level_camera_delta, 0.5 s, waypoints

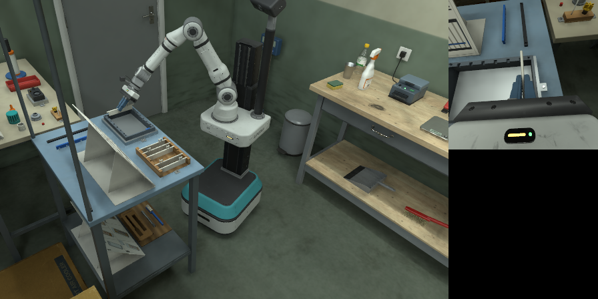R -501 995 1626, -53 71 -46, -65 1 76, 5. Base. Camera 1071, 4 60 80, 100 -7 0

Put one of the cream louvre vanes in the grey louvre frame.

R500502496500500500496
